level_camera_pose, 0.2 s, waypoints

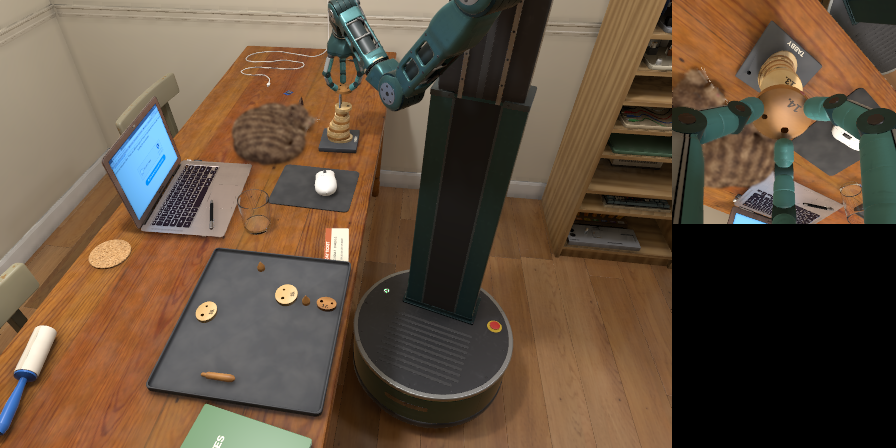R 9 620 1318, 0 100 0, 2 0 -100, 40, tips 0 -28 152, 24 14 152, -24 14 152. Base. Camera 827, -1 67 75, 100 2 0
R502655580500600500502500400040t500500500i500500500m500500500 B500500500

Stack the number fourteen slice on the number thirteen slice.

R502656580500600500502500400025t500507498i490494496m510494496
